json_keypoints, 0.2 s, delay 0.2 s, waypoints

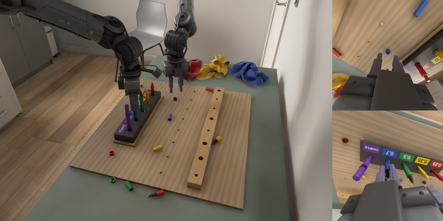R 61 -79 909, 0 0 -100, -42 91 0, 14. L 152 140 867, 1 0 -100, -87 -50 0, 31. Base. Camera 397 -755 1426, -25 77 -59, 95 30 -1
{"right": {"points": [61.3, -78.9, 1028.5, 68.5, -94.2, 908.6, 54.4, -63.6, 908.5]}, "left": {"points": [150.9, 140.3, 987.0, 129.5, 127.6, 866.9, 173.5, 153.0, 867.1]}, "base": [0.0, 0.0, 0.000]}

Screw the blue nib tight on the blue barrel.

{"right": {"points": [61.8, -78.8, 1026.6, 68.1, -99.8, 906.7, 55.9, -57.9, 906.6]}, "left": {"points": [150.5, 138.8, 987.1, 129.2, 126.1, 867.0, 173.2, 151.4, 867.3]}, "base": [0.2, 0.1, 0.000]}
